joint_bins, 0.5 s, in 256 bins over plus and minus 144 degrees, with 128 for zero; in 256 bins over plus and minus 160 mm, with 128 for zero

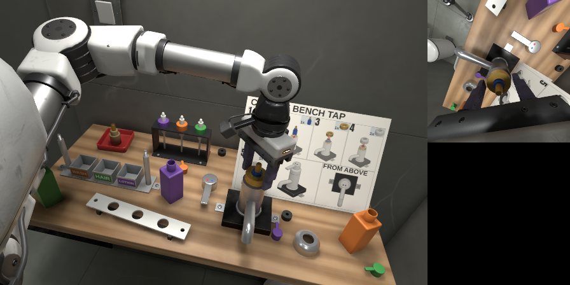R joints -17 109 87 106 71 88 -44, 613 -296 139, 0 0 -100, 71 70 0, 58. Torso joints 549. Base. Camera 169 -269 557, 77 13 -62, 22 -97 8

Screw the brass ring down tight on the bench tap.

128 128 128 128 128 128 71 135 128 128 128 128
